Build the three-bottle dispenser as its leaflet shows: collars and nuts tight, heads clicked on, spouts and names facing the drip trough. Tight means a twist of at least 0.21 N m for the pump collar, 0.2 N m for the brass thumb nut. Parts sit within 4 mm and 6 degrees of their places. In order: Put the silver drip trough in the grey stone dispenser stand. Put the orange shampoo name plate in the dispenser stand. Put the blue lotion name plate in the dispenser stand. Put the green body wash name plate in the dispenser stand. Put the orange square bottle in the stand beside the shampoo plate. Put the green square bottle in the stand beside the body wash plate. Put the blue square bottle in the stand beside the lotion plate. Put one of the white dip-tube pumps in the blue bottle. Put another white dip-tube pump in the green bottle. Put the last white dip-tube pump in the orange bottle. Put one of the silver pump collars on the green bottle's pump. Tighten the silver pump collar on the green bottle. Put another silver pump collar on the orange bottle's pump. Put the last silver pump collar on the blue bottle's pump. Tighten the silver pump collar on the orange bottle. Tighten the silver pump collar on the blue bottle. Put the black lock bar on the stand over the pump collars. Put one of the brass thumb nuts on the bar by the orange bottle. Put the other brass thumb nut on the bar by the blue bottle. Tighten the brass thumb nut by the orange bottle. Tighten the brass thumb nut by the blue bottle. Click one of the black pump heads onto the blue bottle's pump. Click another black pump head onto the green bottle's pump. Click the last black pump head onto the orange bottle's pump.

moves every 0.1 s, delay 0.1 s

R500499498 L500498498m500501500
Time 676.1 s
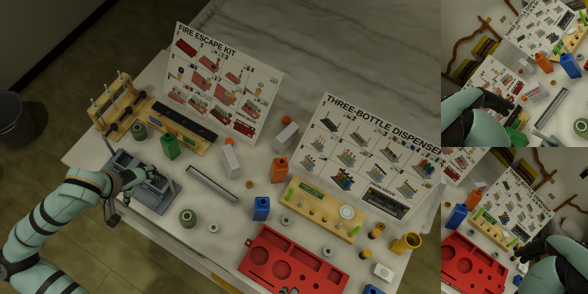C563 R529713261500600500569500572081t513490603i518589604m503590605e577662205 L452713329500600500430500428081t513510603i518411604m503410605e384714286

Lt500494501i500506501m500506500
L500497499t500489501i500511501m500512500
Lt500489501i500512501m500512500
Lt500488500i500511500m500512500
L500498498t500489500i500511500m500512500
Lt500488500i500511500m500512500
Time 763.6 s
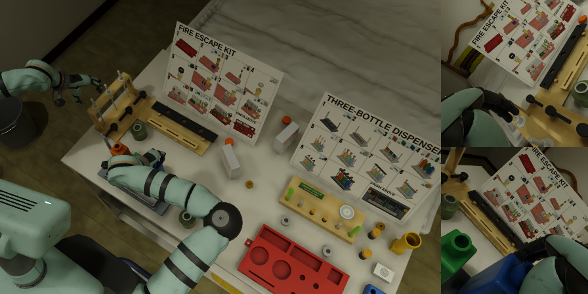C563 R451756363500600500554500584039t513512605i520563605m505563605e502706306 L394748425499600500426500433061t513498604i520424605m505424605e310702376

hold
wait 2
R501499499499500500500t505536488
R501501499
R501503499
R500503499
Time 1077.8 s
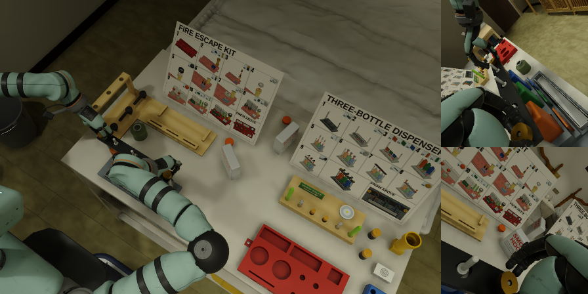C563 R462751356500600500581500559032t512517604i520562605m506562605e494700288 L408751391500600500415500552017t515476604i521446605m504446605e317702394

L500498498500512500500t500470487i497515495m501513494
L500498497500512500500
L500498497500512500500t498470487i498516494
L500499498500512500500e512503502
L500499498500512500500
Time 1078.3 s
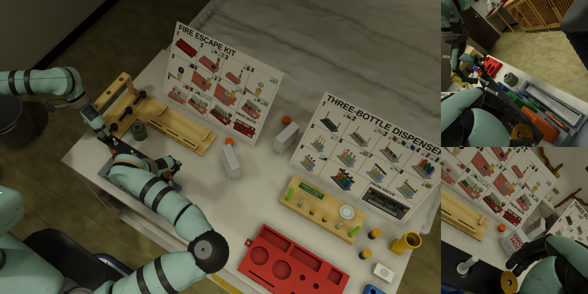C563 R462751356500600500581500559032t512517604i520562605m506562605e494700288 L408751390500600500427500568017t517476604i520447605m506446605e321705395

L500498498500513500500
L500498498500512500500t495470486i498513495
L500499498500510500500
L500499498500508500500
Lt492471487
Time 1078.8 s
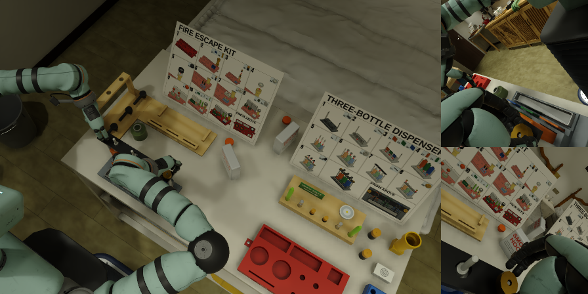C563 R462751356500600500581500559032t512517604i520562605m506562605e494700288 L408751390500600500443501582016t519475604i519447605m506447604e325706396

hold
hold
L500498499500495500500t496485495i500507498m499506498
L500498499500489500500t501500500i500500501m500501500
L500499498501487500500t500501500i500499500m500499500
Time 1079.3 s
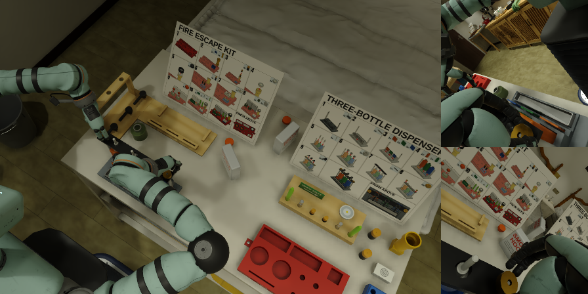C563 R462751356500600500581500559032t512517604i520562605m506562605e494700288 L408751390500600500438500578018t519476604i520446605m505446605e324706396

L500499499500488500500t500501500i499498500m501498500
L499499499500492500500t500501499i500498499
Lt500501500i500497500m500497500
L500498499500500500500t497506500i500493500m500493500
Lt496505500i500494500m500493500
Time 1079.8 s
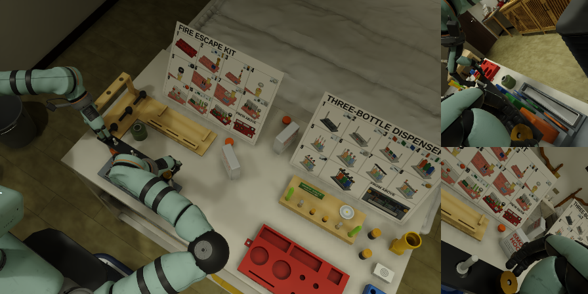C563 R462751356500600500581500559032t512517604i520562605m506562605e494700288 L408751390500600500429500570023t519479604i519443605m506443605e321705395

Lt495504500i500496500m500496500
Lt496501500
R499499499500499500500 L499499499500499500500
R499499499500494500500 L499499499500494500500i501500500e498496499
R500499499500489500500 L500498499500489500500
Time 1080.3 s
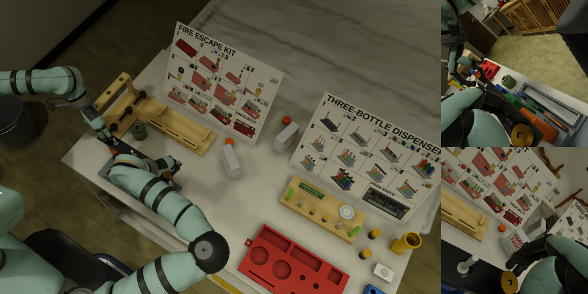C563 R462751356500600500579500562032t512517604i520562605m506562605e494701287 L408751390500600500426500567033t513483605i520438605m506438605e321704395

R500498498500487500500 L500498498500487500500
R500498498501487500500 L499498498500487500500
R499498499501490500500 L499499499500488500500
R499499499500493500500 L500499500500488500500
R499499499500494500500 L500498500500486500500
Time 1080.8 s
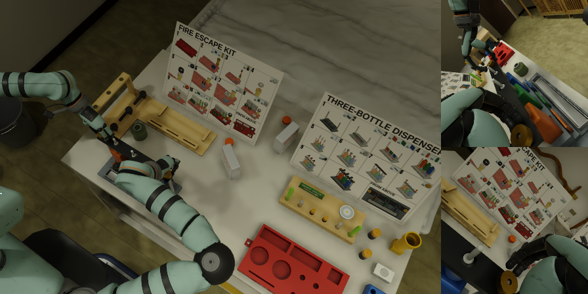C563 R462751356500600500564500577032t512517604i520562605m506562605e497705282 L408751390500600500412500547033t513483605i520439605m506438605e317702394

R499498499500493500500 L500498499500483500500
R500498499500493500500 L500498498500485499500
R500499499500495500500 L499498498501489499500
L499498499501494500500
hold
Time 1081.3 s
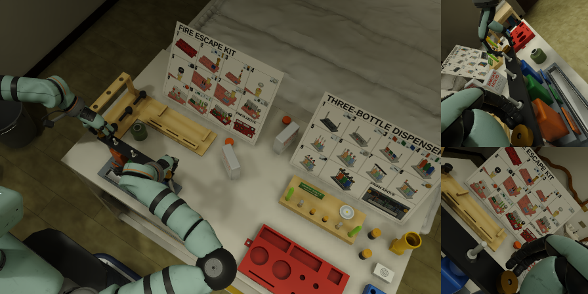C563 R462751356500600500556500583032t512517604i520562605m506562605e498707280 L408751390500600500403500526033t513483605i520439605m506438605e314699393

hold
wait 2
Rt500505500i500496500m499495500 L499499499t499495500i500504500m500504500
hold
Ri500496500m500495500 Lt500495500i500504500m500504500
Rt500504500i500496500m500495500 Lt500495500i500504500m500504500
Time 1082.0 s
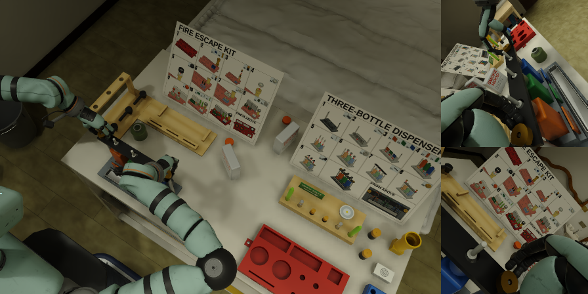C563 R462751356500600500556500583025t512521604i520558605m505558605e498707280 L408751390500600500403500526026t513480605i520442605m506441605e314698392

Rt500499500i500496500m500495500 Lt500501500i500504500m500504500
Ri500496500m500500499 Lt500501499i500504500m500504500
R499498499500503500500i500498500m500501499 L500498499500503500500t500499499i499500500m499500500
R499498498500506500500t501513497i499496499m500494498 L499498499500506500500t501485497i499504499m499504499
R499498498500508500500t502522493i498492497m500488496 L499499499500509500500t503474492i498509497m499509496
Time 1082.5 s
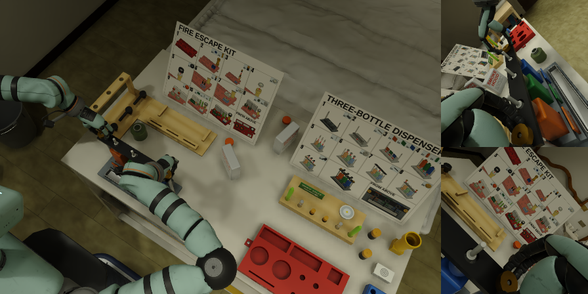C563 R462751356500600500559500581023t512520604i521555605m505557605e498706281 L408751390500600500404500529023t513480604i520445605m505444605e314699393

R499498499500511500500t502516496i498494498m500491498 L500498499500511500500t504467487i498515495m499514494
R499499499500512500500t503516495i498492497m499491496 L500498498500512500500t503470487
R500498499500512500500t504520494i499491497m499489496 L500498498500512500500t502470487i498517494m500514494e507503502
R500498499500512500500t505523492i499490497m499488495 L500498498500512500500m501513494
R500498498500512500500t506526490i498489496m500487494 L500499498500512500500
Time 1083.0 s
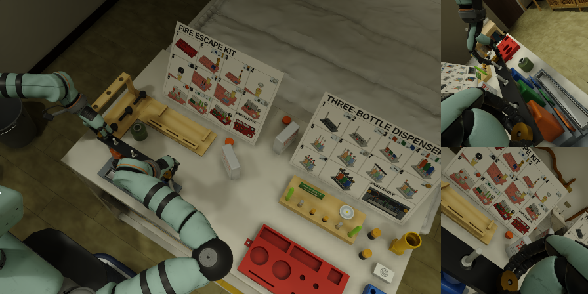C563 R462751356500600500575500567018t509523604i520554604m505554605e495702286 L408751391500600500412500548018t514475604i520445605m504446605e317701394

R500498498500512500500t508529488i498488496m499486493 L500499498500512500500t500473489i498515495m500511495
R499498499500512500500t509529487i497487495m499485493 L500498497500512500500t499470486i497516494m500513494
R499498498500513500500 L499498497500513500500
R500498498500513500500t511529488 L500498497500513500500
R500498498500512500500 L499498497500512500500t496471487
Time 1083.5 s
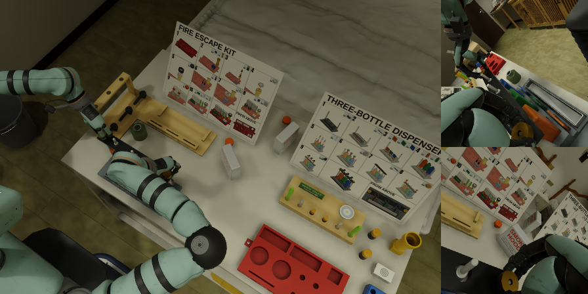C563 R461751356500600500588500547016t506525603i520553604m505554605e491696291 L408751391500600500426500567017t518475604i520445605m504447604e321704395

R500498498500512499500t514529488i498488496 L499498497501512500500
R500498498500510499500 L499498496501511500500
R500498498500508500500t516529487 L499498497500508500500t493471487i498517494
L499498497500505501500
hold
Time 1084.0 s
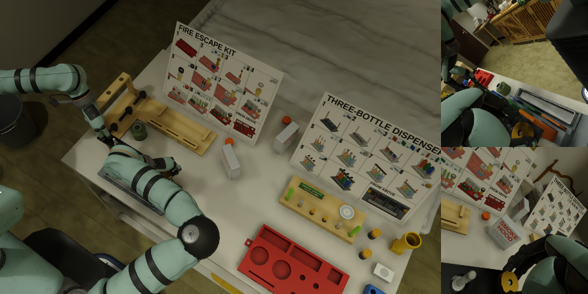C563 R462751356500600500595500532016t504525603i521552604m505554605e488693294 L408751391500600500439500579016t518475604i520445605m504447604e325706396

Rt518530487m499484493 Lt492471487m501511495
R499498498
L499498498500500500500t491471487
Rt519530486i497488495m500483492
hold
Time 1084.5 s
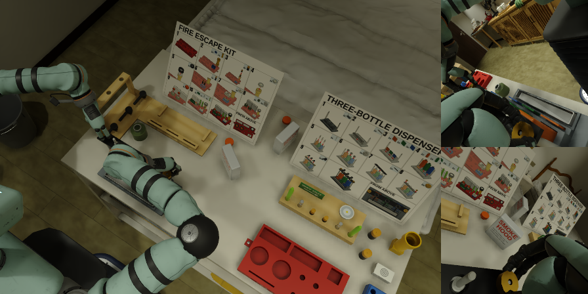C563 R462751356500600500595500532016t505525603i521552604m505555605e488693294 L408751391500600500438500579017t517475604i521445605m504447604e325706396

Lt491471487
Rt520530486m497483491 L499498499500500500500
R499498499
hold
Rt519530485i496486494m500485493 Lt492471486
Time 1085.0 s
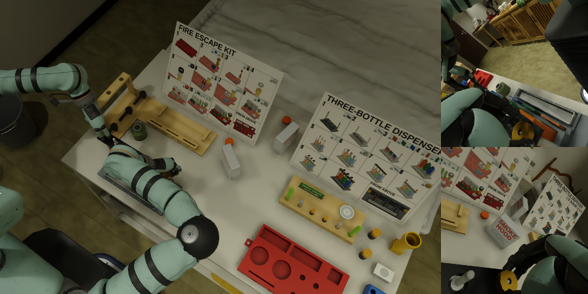C563 R462751356500600500595500532016t508525604i521553605m504553604e488693294 L408751391500600499438500578017t515475604i521445605m504447604e325706396

Rt516529487i496484494m501489495 Lt494472487i497516494
R499498501501498500500t509514496i498492498m501495498 L499499498500498500500t495486496i499508498m500505498
R499498501501492500500t499500500i500499500m499500500 L499499497501493500500t501500500i500500501m500501500
R499498501500489500500t500499500i500501500m500501500 L499498497501489500500t501501500i500499500m500499500
R499498501500488500500t500498500i500502500m500502500 L499499497500488500500t501501500i500498500m500498500
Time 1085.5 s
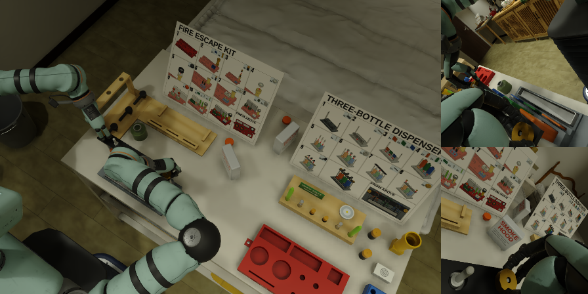C563 R462751355500600500593500538017t508524604i522555605m503552604e490694292 L408751391500600500433500575019t514477605i521445606m504447605e323705395

R499498500500490500500t501498500i500502500m500502500 L498499498499491499500t500500499i500497500m500497500
Rt501497500i500503500m500503500 Lt500501500i500496500m500496500
Rt503493500i500505500m501507500 L499498499500499500500t500505500i500495500m501493500
Rt504494500i499504500m502509500 Lt499506500i499497500m501493500
Rt504497500m502505500 Lt499503500i499498500m501496501
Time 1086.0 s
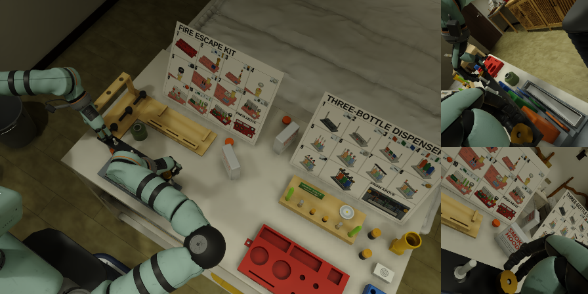C563 R462751356500600500587500550026t509519604i522558605m503557604e492697290 L408751390500600500424500566027t514480605i521440606m504442605e320705395

Ri499501500m502502500
Rt501500501i499502501m501501501 Lt499499500
R499491499t501499501i499503501 L499491499t499505500i500494500m500495500
R499480499i499502500 L499480499t499507500i500492500m500493500
R500475497501495499500 L499475500500496500500
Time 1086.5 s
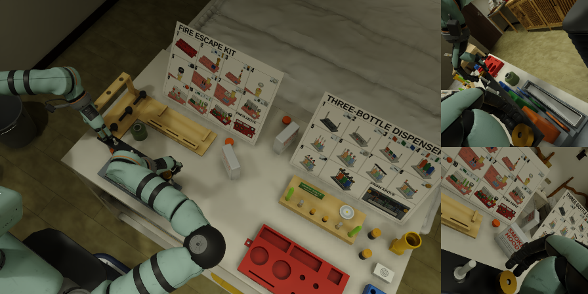C563 R462748356500600500587500550035t512515605i520563606m505563605e492694289 L408749391500600500424500565037t513485605i520436606m505436606e320703395

R503476495501488498500 L499475501501489501500
R508478491502479498500 L499482506501480501500
R514479486503471498500 L500493514501472502500e490486495
R520481482504467497500 L499506520501467502500
R525482478505465497500 L498518525501465502500
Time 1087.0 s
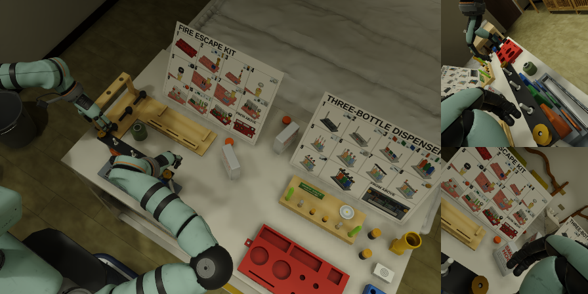C563 R466736352503600504563495578036t513515605i520563605m505563605e499699270 L407741396497600501406497535047t512490605i520431606m505431606e315696392

R527485476505465498500 L497529528501465502500
R527488476505465498500 L497537530501466502500
R524491479506465499500 L497543530500473502500
R521494482506465500500 L497547528500483501500e510516506
R516498488505470501500 L497546522501492500500e510518506
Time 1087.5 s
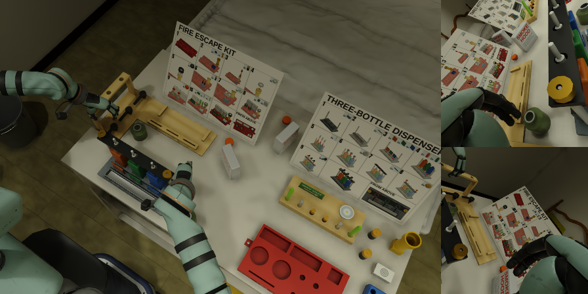C563 R480730340500599516500484599036t513515605i520563605m505563605e498701238 L406761412493600497403493477047t512490605i520431606m505431606e317700393

R510501493504478502500 L497539514
R504502496503486501500 L498525507
L498509502
hold
hold
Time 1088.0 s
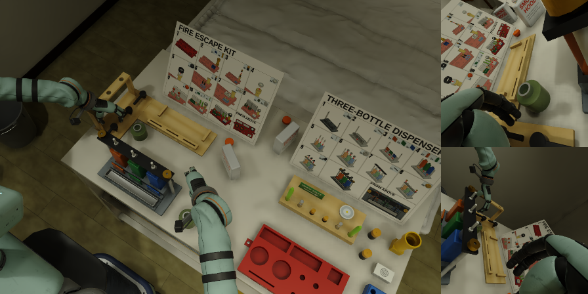C563 R484731337494598521471479593036t513515605i520563605m505563605e497702235 L406775417493600498404493473047t512490605i520431606m505431606e319705395

hold
hold
L500499500
L500499500
hold
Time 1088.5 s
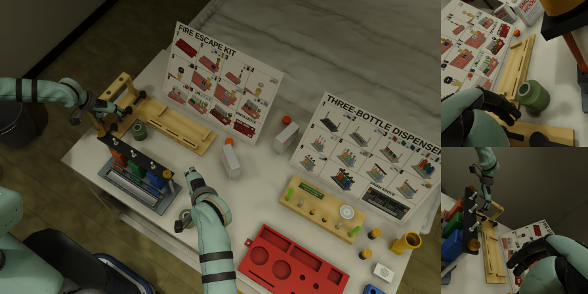C563 R484731337494598520472479594036t513515605i520563605m505563605e497702235 L406775417493600498404493473047t512490605i520431606m505431606e319705395

hold
L499506500t500496500i500503500m500504500
L498514500t500494500i500504500m500505500
L498516499i500505500m500505500
L499515499500501500500t500495500i500505500m500506500
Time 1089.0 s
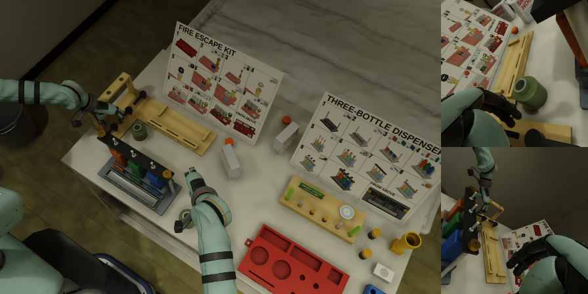C563 R484731337494598520472479594036t513515605i520563605m505563605e497702235 L406780418493600498404493473040t512487605i520434606m505435606e319707395

L499512499t500496500i500506500m500506500
L499508499t500496500i500506500m500506500
Lt500496500i500506500m500506500
Lt500496500i500506500m500506500
L499499499t500495500i500506500m500506500
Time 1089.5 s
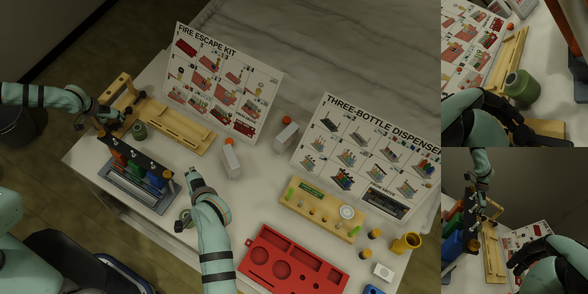C563 R484731337494598520472479594036t513515605i520563605m505563605e497702235 L406785418493600498404493474026t513481605i520442606m505443606e320710396

Lt500495500i500506500m500506500
Lt500499499i500503499m500502499
Lt501488497i499506498m500506497
Lt502477492i498511496m500510494
Lt503469488i498514495m500514493
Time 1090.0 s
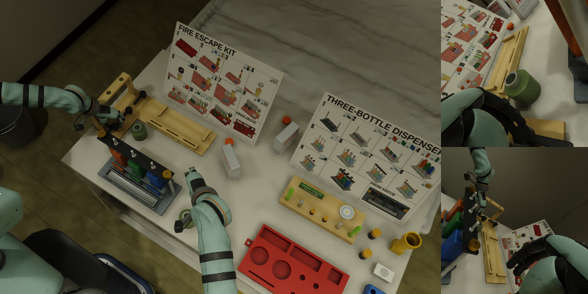C563 R484731337494598520472479594036t513515605i520563605m505563605e497702235 L406785418493600498404493474020t513479604i520446605m505447605e320710396

hold
Li498515494m499515493
L499496499t505472489
L499488499
L500479500
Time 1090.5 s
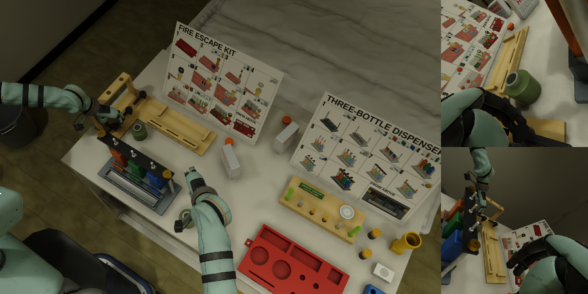C563 R484731337494598520472479594036t513515605i520563605m505563605e497702235 L406784418493600498404493474018t511477604i521447605m506447605e320710396

L505471502
L512465503
L523459500500499500500e520483499
L532456493e527480498
L537457484501499500500
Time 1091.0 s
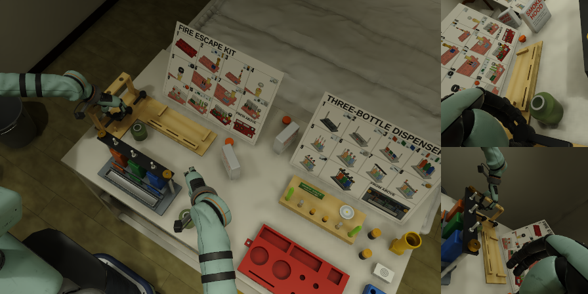C563 R483731337494598520472479594036t513515605i520563605m505563605e497702235 L413766418493600498404493473018t512477604i521447605m506447605e324703395

L538461475501499499500
L538465468t505471488i496515495
L537470464500499499500
Re501501503 L535474460e534480488
L533477457500499499500
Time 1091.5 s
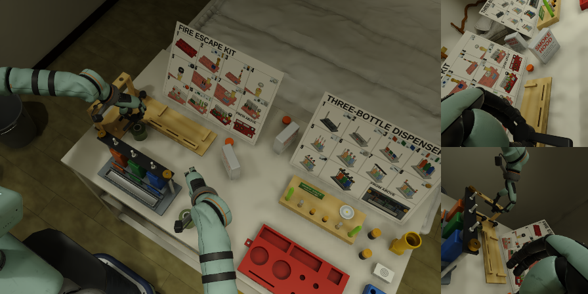C563 R484731337494598520472479594036t513515605i520563605m505563605e497702235 L437746400494600498404494472018t514477604i520446606m506447605e344690390

L531480453
L528483450500499499500
L521487449
L513491449500499499500
L501497458
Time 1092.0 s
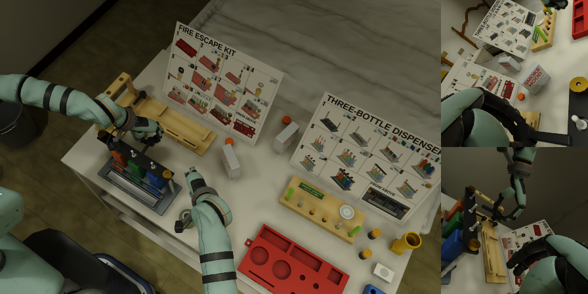C563 R484731337494598520472479594036t513515605i520563605m505563605e497702235 L450739375495600499405494470018t514477604i520446606m506447605e357682382

L491501471500499499500e501488492
L491501485
hold
hold
hold
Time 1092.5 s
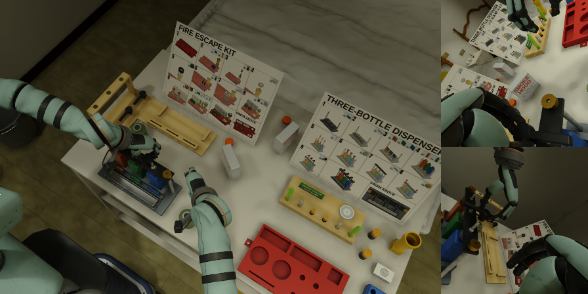C563 R484731337494598520472479594036t513515605i520563605m505563605e498702235 L449739365496600499405495468018t514477604i520445606m506447605e359676378

L499499499500501500500
L499499498501503499500
L498498497501505498500
L498498497501506497500t502472489i498517494
L498499497501506497500
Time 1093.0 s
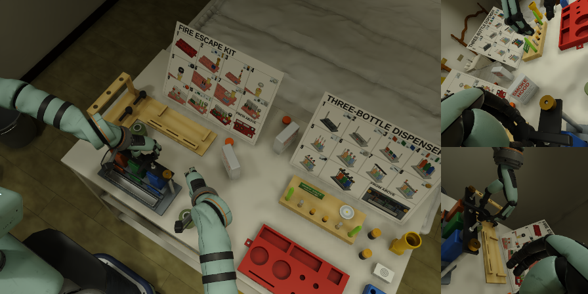C563 R484731337494598520472479594036t513515605i520563605m505563605e497702235 L449739364498600500403498475018t514477604i520446606m506447605e358677379

L498500498501504499500
L498502499
L499503499
L499504500
L498503500
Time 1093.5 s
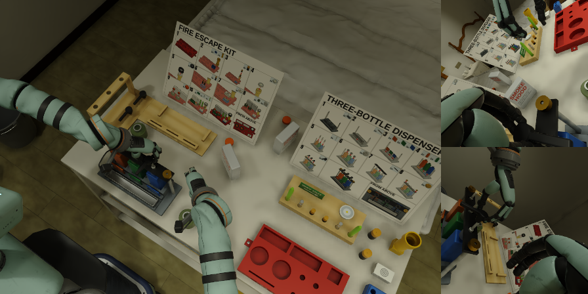C563 R484731337494598520472479594036t513515605i520563605m505563605e497702235 L449741363499600501402499478018t513477604i521446606m506447605e358678380

L498503500
L498505500
L499498500
L499498500
hold
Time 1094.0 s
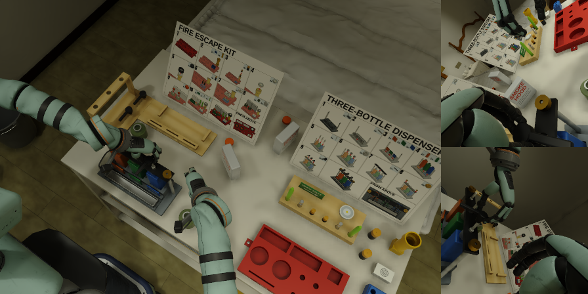C563 R484731337494598520472479594036t513515605i520563605m505563605e498702235 L449741364499600501402499478018t513477604i522446606m506447605e358678380

hold
hold
Lt505472489
L498498500
L498495500
